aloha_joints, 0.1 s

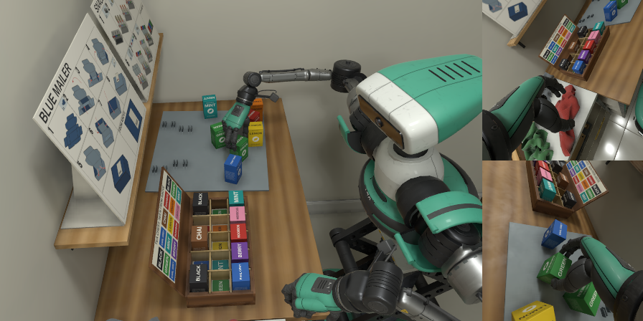R joints 135 104 -122 106 109 -67 -47, 425 -427 89, 0 0 -100, 68 73 0, 57, tips 15 11 125, 24 84 126, 6 82 125, -10 40 65, -21 39 59. L joints 113 101 -74 130 111 -76 -7, 376 297 243, 0 0 -100, -77 64 0, 60, tips 15 -9 125, 24 -84 126, 6 -84 125, -10 -40 66, -21 -39 59. Torso joints 191. Base. Camera 571 683 1026, -10 -73 -68, -99 14 -1
[1.972, 1.756, -1.296, 2.273, 1.944, -1.318, -0.122, 0.62, 0.015, -0.009, 0.125, 0.024, -0.084, 0.126, 0.006, -0.084, 0.125, -0.010, -0.040, 0.066, -0.021, -0.039, 0.059, 2.363, 1.809, -2.127, 1.854, 1.909, -1.173, -0.817, 0.59, 0.015, 0.011, 0.125, 0.024, 0.084, 0.126, 0.006, 0.082, 0.125, -0.010, 0.040, 0.065, -0.021, 0.039, 0.059, 0.191, 0.000, 0.000, 0.000]

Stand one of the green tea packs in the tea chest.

[1.972, 1.757, -1.296, 2.273, 1.945, -1.318, -0.123, 0.62, 0.015, -0.009, 0.125, 0.024, -0.084, 0.126, 0.006, -0.083, 0.125, -0.010, -0.040, 0.065, -0.021, -0.039, 0.059, 2.364, 1.810, -2.127, 1.855, 1.908, -1.174, -0.816, 0.52, 0.015, 0.015, 0.125, 0.024, 0.080, 0.126, 0.006, 0.077, 0.125, -0.011, 0.040, 0.066, -0.021, 0.039, 0.060, 0.191, 0.000, 0.000, 0.000]
